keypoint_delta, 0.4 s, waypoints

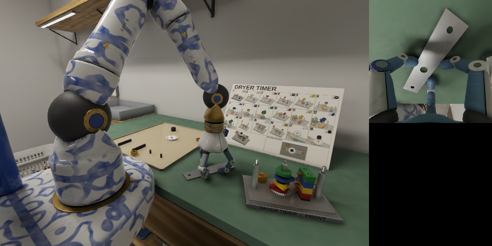R 89 318 491, -1 100 2, 39 2 -92, 45, tips 0 -35 135, 24 16 132, -24 16 132. Base. Camera 320, 0 29 96, 100 0 0

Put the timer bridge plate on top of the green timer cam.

R500497501506501483494499512t500506498i499495499m501495499 B500500500
